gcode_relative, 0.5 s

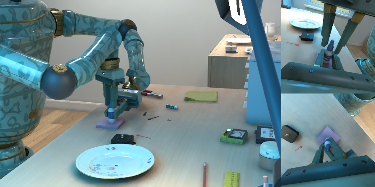R 443 31 78, 0 0 -100, -81 58 0, 28. L 444 32 41, -16 -94 -31, -99 17 0, 24. Camera 936 -1157 477, -30 91 -28, 95 30 -2

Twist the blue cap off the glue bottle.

T1 G91 G1 X-0.7 Y0.1 Z-1.9 A-0.1 B-0.1 C-0.4 S0.0
T2 G91 G1 X-0.5 Y0.0 Z-0.5 A0.0 B0.0 C0.0 S17.9
